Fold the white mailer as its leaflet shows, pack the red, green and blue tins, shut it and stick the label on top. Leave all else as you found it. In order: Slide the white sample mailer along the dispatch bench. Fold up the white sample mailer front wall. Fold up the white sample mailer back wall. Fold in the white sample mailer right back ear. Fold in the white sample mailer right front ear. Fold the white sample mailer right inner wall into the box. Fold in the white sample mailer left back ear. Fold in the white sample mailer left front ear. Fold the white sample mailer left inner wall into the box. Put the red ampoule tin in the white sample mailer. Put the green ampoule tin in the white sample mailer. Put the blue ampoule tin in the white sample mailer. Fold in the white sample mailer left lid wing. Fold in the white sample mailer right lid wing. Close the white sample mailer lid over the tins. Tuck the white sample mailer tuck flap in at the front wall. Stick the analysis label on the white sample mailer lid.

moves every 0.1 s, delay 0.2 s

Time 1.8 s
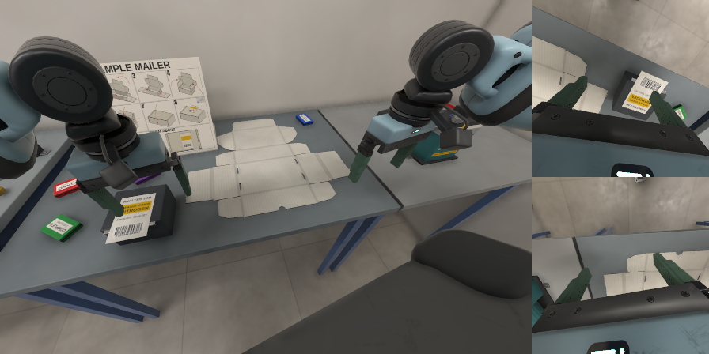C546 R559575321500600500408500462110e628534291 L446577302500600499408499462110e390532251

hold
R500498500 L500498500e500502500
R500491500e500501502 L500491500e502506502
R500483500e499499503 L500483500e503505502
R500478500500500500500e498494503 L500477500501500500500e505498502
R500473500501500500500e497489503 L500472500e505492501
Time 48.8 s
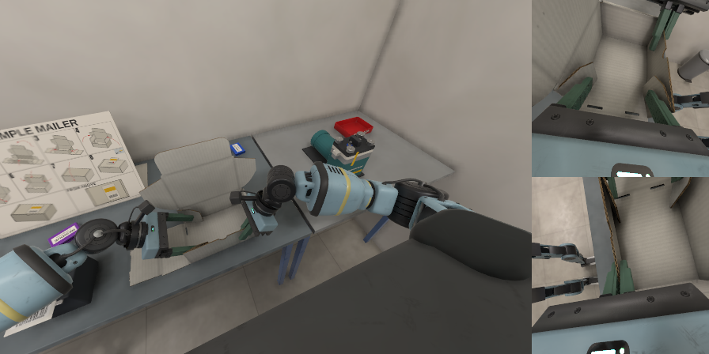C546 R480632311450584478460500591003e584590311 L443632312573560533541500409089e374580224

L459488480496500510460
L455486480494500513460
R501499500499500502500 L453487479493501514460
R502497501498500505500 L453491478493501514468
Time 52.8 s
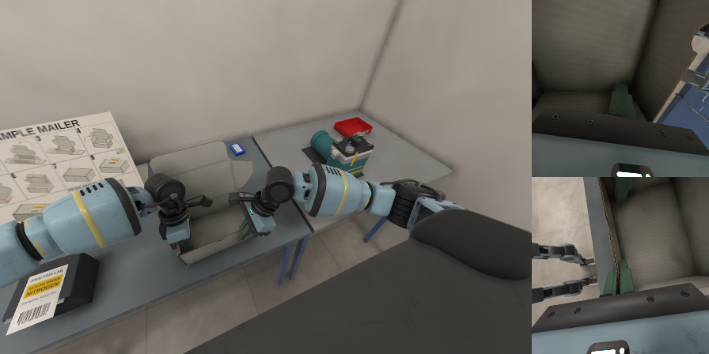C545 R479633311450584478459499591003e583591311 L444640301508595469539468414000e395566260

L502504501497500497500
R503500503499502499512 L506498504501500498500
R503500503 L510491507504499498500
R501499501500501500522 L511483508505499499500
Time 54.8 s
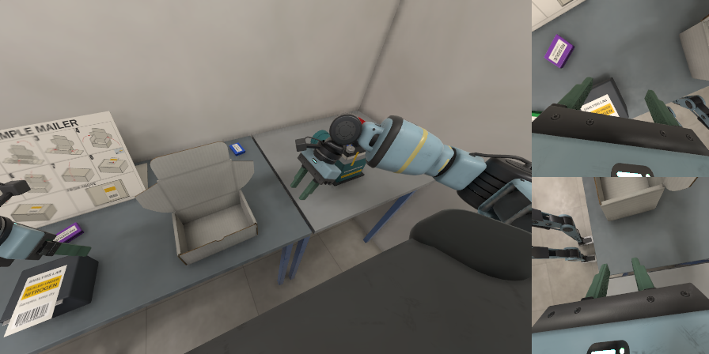C546 R522612335457588480458500591040e611570306 L376609295501595531598505483098e362549203

L427506503509479504500
L428508502509478503503
L427510502509478503500
L427513501509477503500e501504507
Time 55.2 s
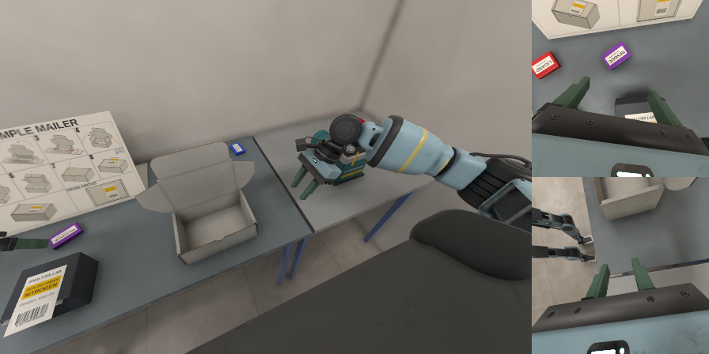C546 R522612335457588481459500591040e611570306 L348612296487591540599509511105e361550198

L429517498510475502500
L431519495511474501500
L435526489511472500500
L443527486511472499500
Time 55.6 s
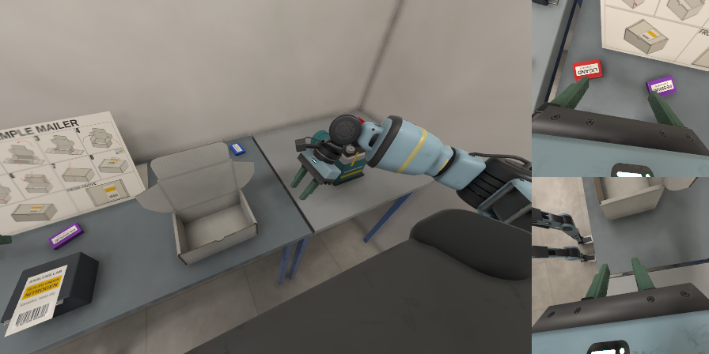C546 R522612336457588481459500591040e611570306 L317618295469584544588508547105e362553200

L466518491507482499500
L489507498503493500500
hold
hold
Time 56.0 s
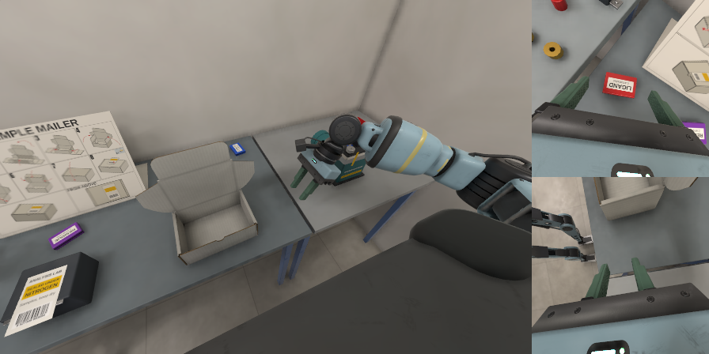C546 R522612335457588481459500591040e611570306 L297626290456579542569500573105e363559206

hold
hold
L501501501
L501501501
hold
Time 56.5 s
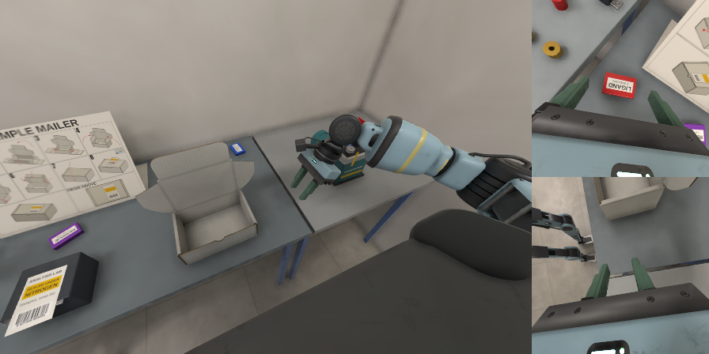C546 R522612336457588481459500591040e611570306 L298626290455579542569500573105e363559206

hold
L497512506
L494522511
L495525511
L497521506
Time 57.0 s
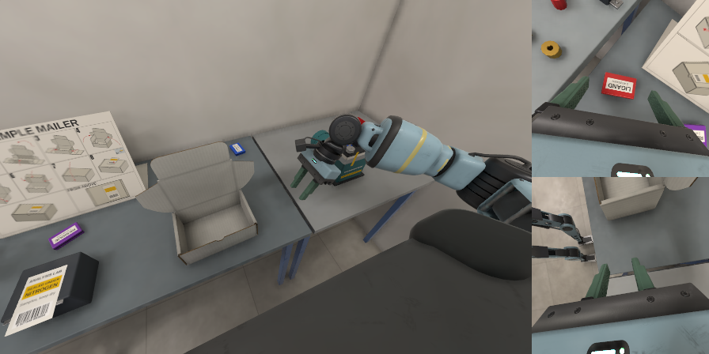C546 R522612336457588481459500591040e611570306 L297630292455579543569500572105e364562212

L499517502
L499513500
L500509500
hold
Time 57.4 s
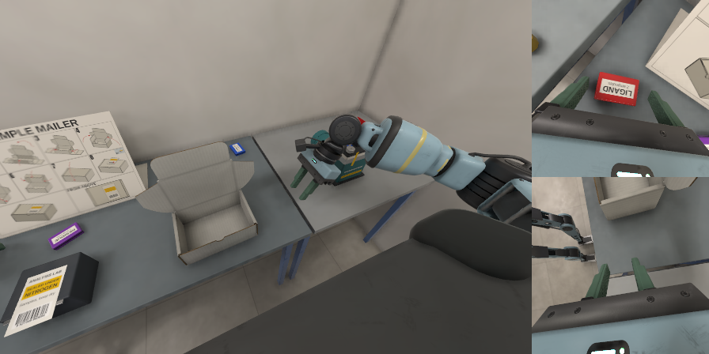C546 R522612336457588481459500591040e611570306 L296638295455579543569500572105e367567217

hold
L500499500500500500477
hold
hold
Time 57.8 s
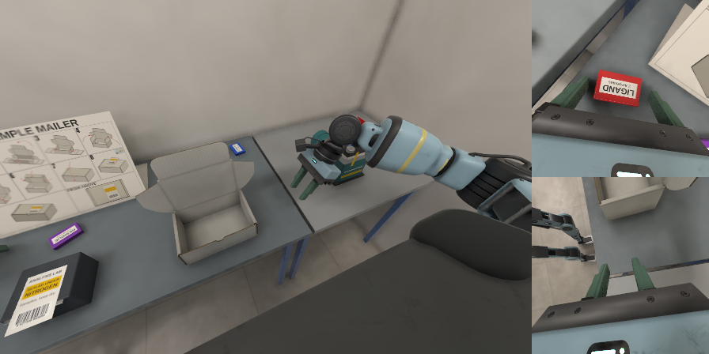C546 R522612336457588481459500591040e611570306 L296640294455579542569500572105e367568217

hold
L500500500500500500476
hold
hold
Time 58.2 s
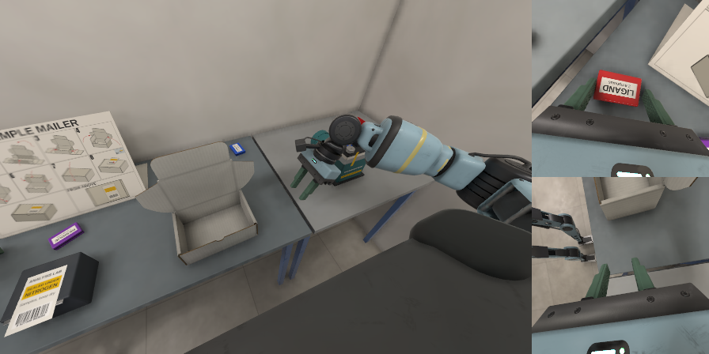C546 R522612336457588480459500591040e611570306 L296640294455579542569500572076e367568217

hold
L500500500500500500490
L500500500500500500490
L500500500500500500490
hold
L500499500
L500492500
L501483499
L502477497
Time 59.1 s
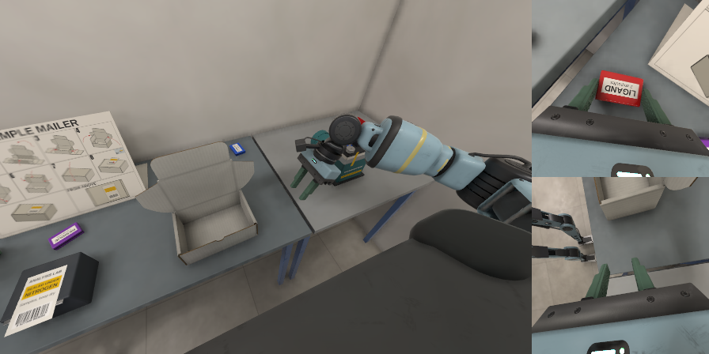C546 R522612335457588480459500591040e611570306 L296639294455579542569500572074e367567216

L503478496
L502486497
hold
hold
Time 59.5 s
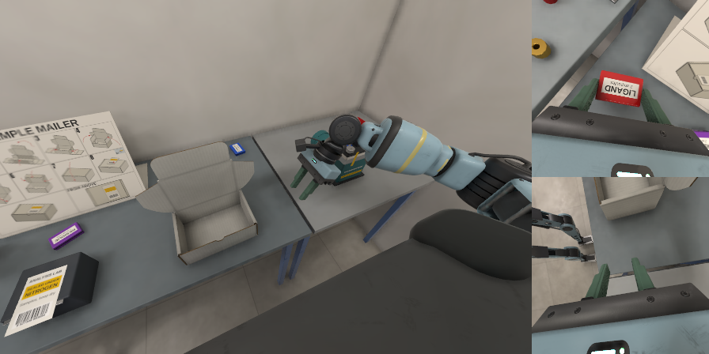C546 R522612336457588481459500591040e611570306 L297630293455579542569500573074e364562211

hold
hold
hold
L500499500
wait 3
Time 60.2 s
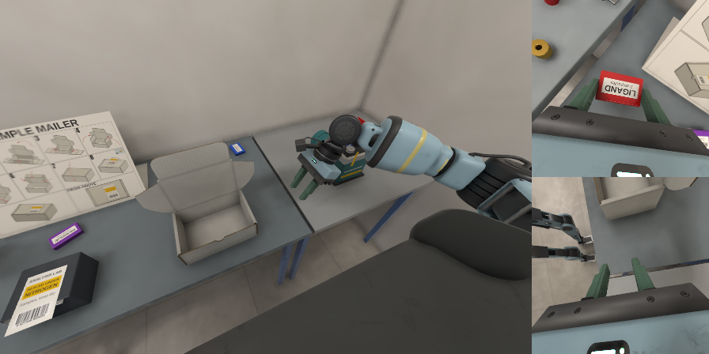C546 R522612335457588480459500591040e611570306 L297630293455579542569500572074e364562211

L522494503499503500500e496489487
L544488507499507501500
L556484507498509501500
L562483508498511501500
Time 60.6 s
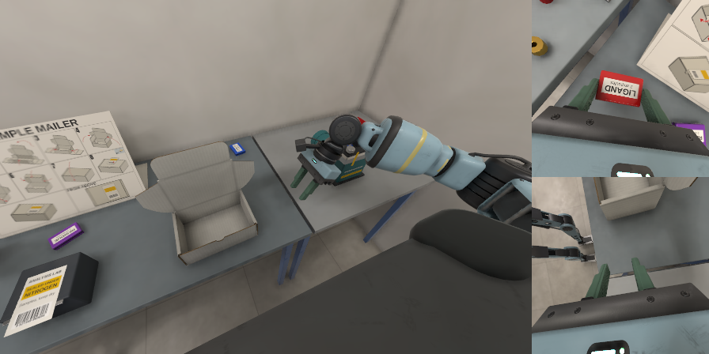C546 R522612335457588480459500591040e611570306 L306627295457579544572501569074e363558206

L568483509498513501500
L570482509498513501500
L571482508497514501500e499492494
L571484506497515501500e499491497
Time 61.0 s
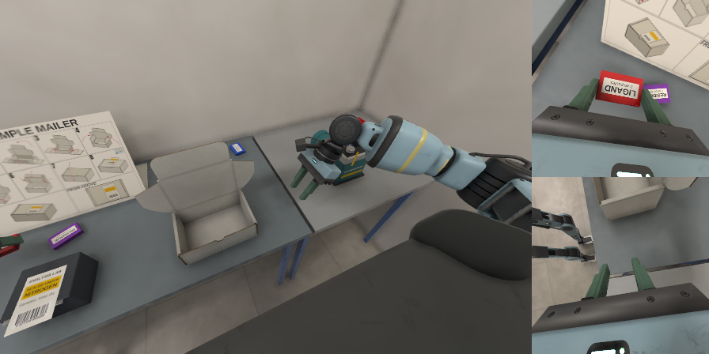C546 R522612335457588480459500591040e611570306 L334620298463579549583504555074e362555198

L572485506497516501500
L573486505497517501500
L573487504497519502500
L574490503496521502500
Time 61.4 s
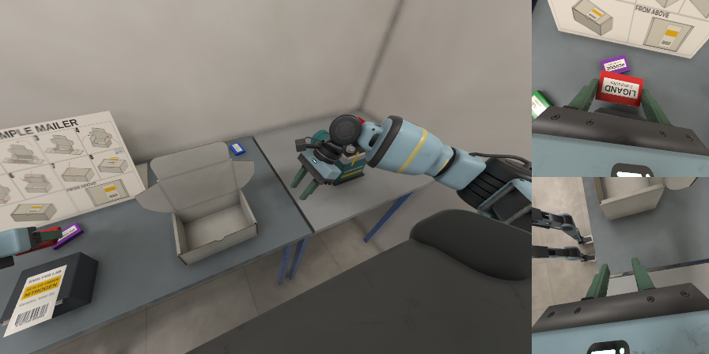C546 R522612335457588480459500591040e611570306 L364613301474581553593508535074e362553198

L574491503496523502500e502497522
L574493503496525502500e503496526
L574496503495528501500e505497531
L573499503494531501500e507499535
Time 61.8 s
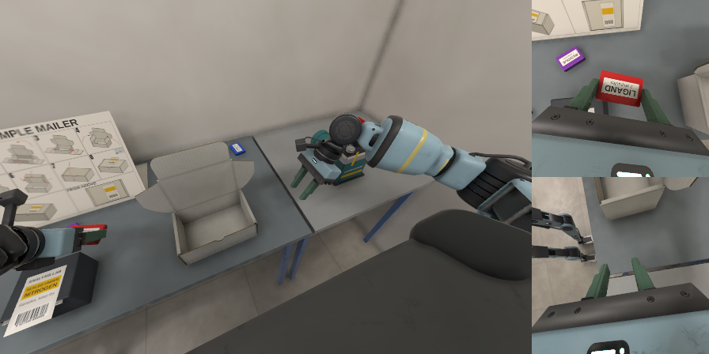C546 R522612335457588481459500591040e611570306 L396609302489583554599512501074e362552207

L570501505494533501500e509499538
L567503507494534500500e512500540
L563504509494534499500e516499543
L559505511493534499500e520499545
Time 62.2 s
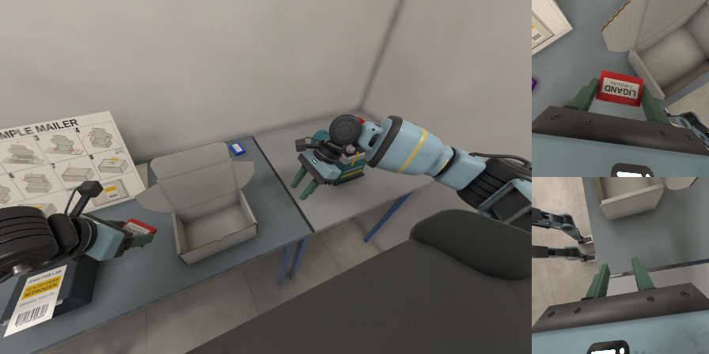C546 R522612335457588480459500591040e611570306 L426610304513588546588512454074e366552223

L556506513493534498500e524500546
L554505515493534498500
L547508518494529498500
L533514525497516499500
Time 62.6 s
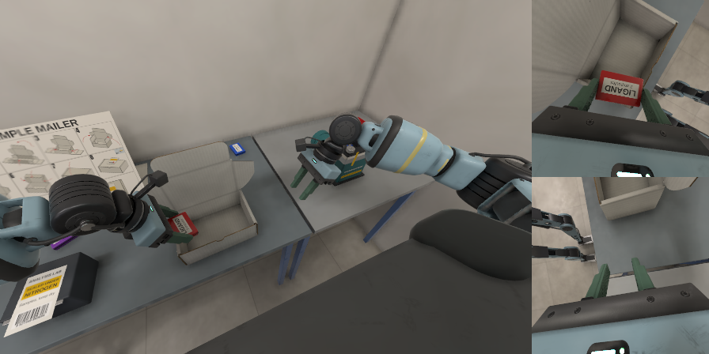C546 R522612335457588480459500591040e611570306 L451612309533591525555503416074e377552243

L519524526
L509531518
L503536509
L499538504
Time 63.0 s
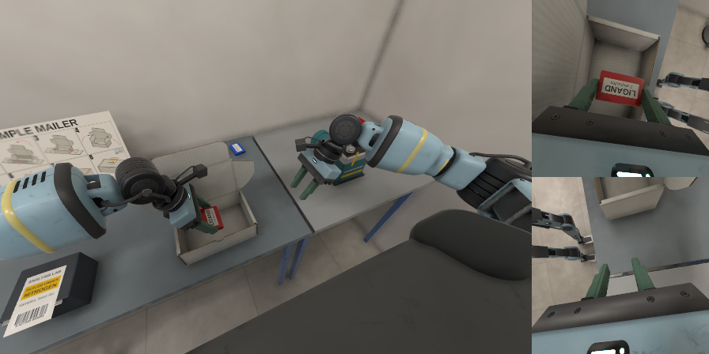C546 R522612335457588480459500591040e611570306 L461621318537591516542499409074e388558255

L499534502
L499524500
L499515500e502504500
hold
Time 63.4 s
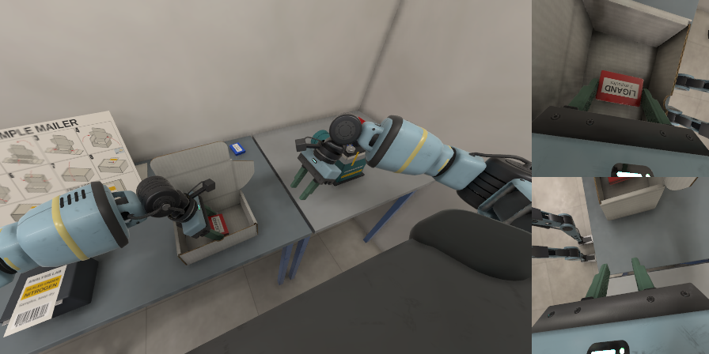C546 R522612335457588480459500591040e611570306 L461635319537591517542500409074e390566255

L500501500
hold
hold
hold
L500500500500500500512
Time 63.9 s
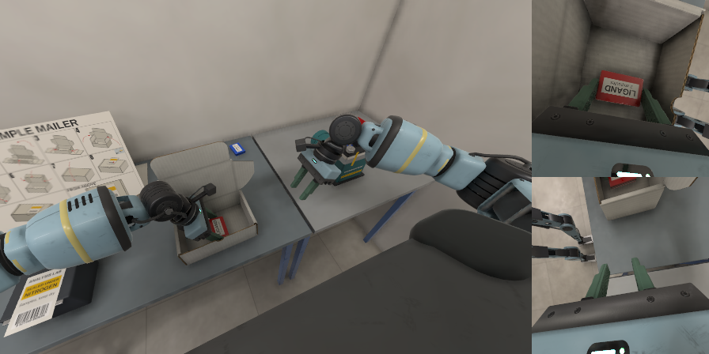C546 R522612335457588480459500591040e611570306 L461637320537591517542500409074e391566256

hold
hold
hold
hold
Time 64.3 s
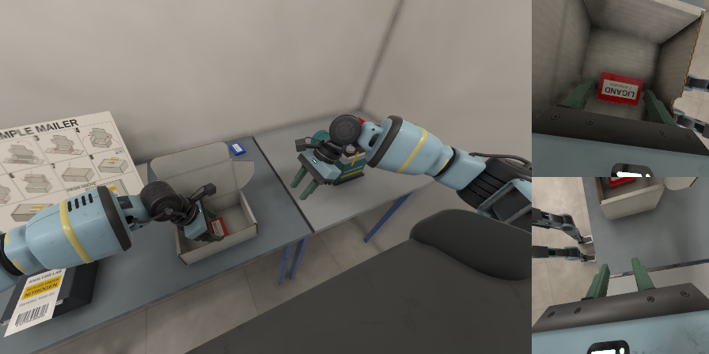C546 R522612335457588480459500591040e611570306 L461637320537591517542500409086e391566256

hold
L500482499
L500464498
L499455497
L497459492
L491466483
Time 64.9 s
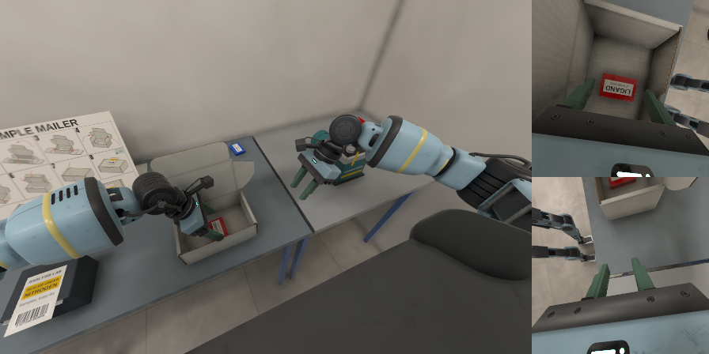C546 R522612335457588480459500591040e611570306 L461625319537591518542500409086e388560255

L482474474499500500506
L466480466495496500500e472483469
L452484463491492500509
L443489465490490501500
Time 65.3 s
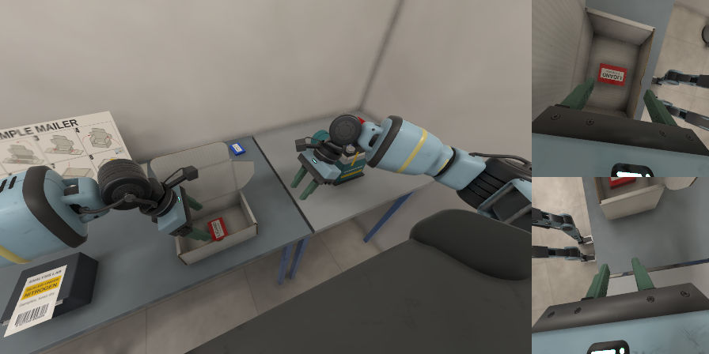C546 R522612335457588480459500591040e611570306 L453612309536592516545498410092e379552246

L438492468491490502503
L437494472492490502500
L435496475493490503500e482493455
L434498478494491503500e487493460
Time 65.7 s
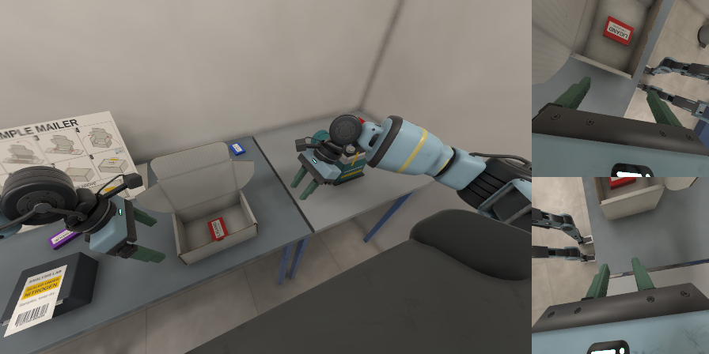C546 R522612335457588480459500591040e611570306 L427608295533594509557488419100e367549226

L434499480495491503504e490495462
L433502482495490504500e493497467
L432504483496490504500
L433505483497490504500
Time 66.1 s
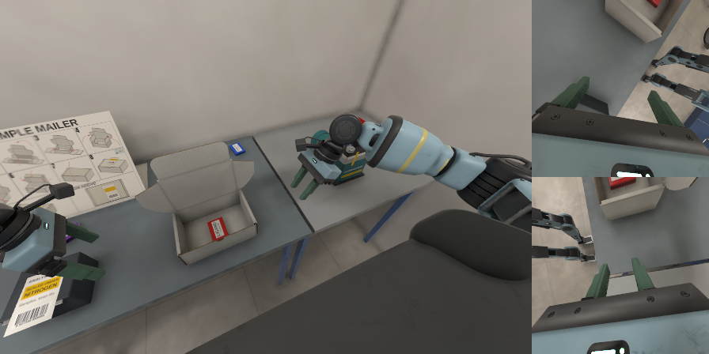C546 R522612335457588481459500591040e611570306 L399608286527596506569485429104e362546209

L432506483497489505500
L433508484497488506500
L433510485497488506500
L433512484497488506500e500499493
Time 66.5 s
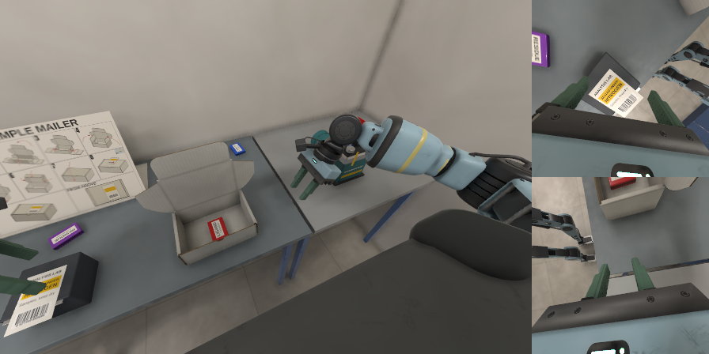C546 R522612335457588481459500591040e611570306 L370610279520598506580487442104e361547199

L433514483497487506500
L435516482497485507500
L436520480496484507503
L438522479496483508500
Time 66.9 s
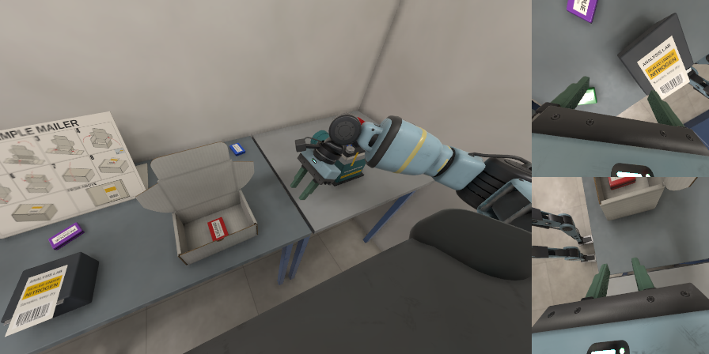C546 R522612336457588480459500591040e611570306 L341617271510599504591492460104e361549198

L444523479496483508500
L465515486498489505500
hold
hold
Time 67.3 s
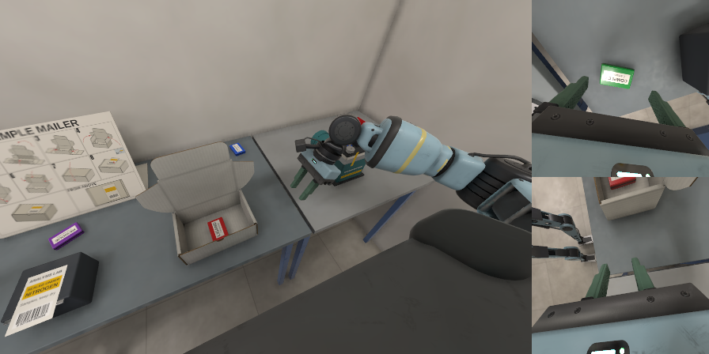C546 R522612336457588480459500591040e611570306 L319625262501600500598499481107e362552201

L501500501
hold
hold
L502515501
L504529501
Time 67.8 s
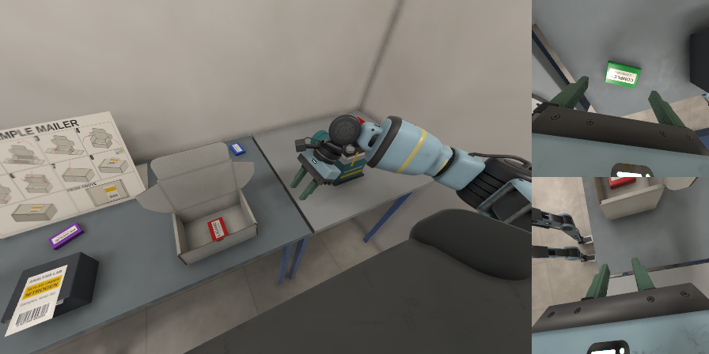C546 R522612336457588481459500591040e611570306 L319625263500600500598500481107e362552201

L505532500e501508506
L503527500500499500500
L501521501
L501517500
